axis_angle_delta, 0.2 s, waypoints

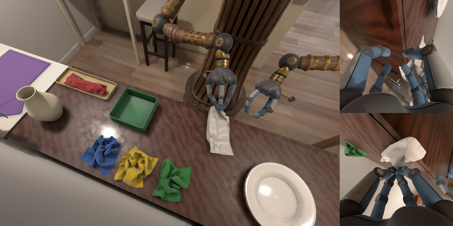R 583 -11 87, 71 30 -64, -21 95 23, 1, tips 0 -11 181, 13 3 182, 0 9 182, -11 -1 181. L 514 163 20, 74 -22 -64, 63 55 55, 49, tips 0 35 178, 35 0 179, 0 -34 179, -34 0 179. Base. Camera 1036 -112 745, -44 -15 -88, -35 93 2

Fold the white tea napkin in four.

right position: 0.3 -1.1 0.3; rotation: 0.71 0.29 -0.64 8.6; gripper: 0.0; thumb: 0.0 0.9 -0.5; index: -1.4 -0.3 -0.7; middle: 0.0 -1.3 -0.7; ring: 1.2 0.1 -0.6
left position: -0.1 -1.0 -0.3; gripper: 5.0; thumb: 0.0 0.1 0.0; index: 0.1 0.0 0.0; middle: 0.0 0.0 0.0; ring: -0.1 0.0 0.0
base: 0.0 0.0 0.0
